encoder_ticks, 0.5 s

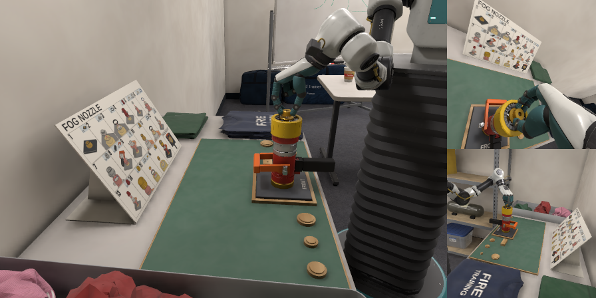R joints 41 -9 74 -48 -111 77, 535 -268 250, 0 -1 -100, -1 -100 1, 16, tips 16 30 124, 24 61 125, 6 62 125, -10 43 56, -22 42 51. Torso joints 447. Base. Camera 1241 59 490, -72 -55 -42, -60 80 -2
2511,1947,2886,1501,785,2922,16,16,30,124,24,61,125,6,62,125,-10,43,56,-22,42,51,447,0,0,2048

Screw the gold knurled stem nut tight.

2463,1947,2983,1529,854,2756,27,15,25,125,24,67,124,6,67,125,-11,42,56,-21,41,51,447,0,0,2048
